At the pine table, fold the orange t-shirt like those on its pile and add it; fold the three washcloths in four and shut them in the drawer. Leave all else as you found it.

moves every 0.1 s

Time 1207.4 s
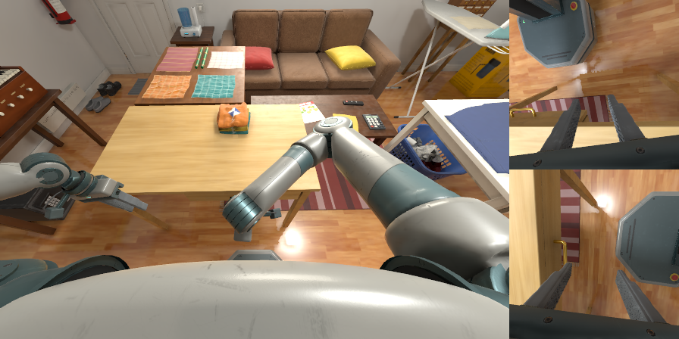C557 R492660292500598521491521403080e556590332 L393650301526597500403526501050e332548238 E500557

done
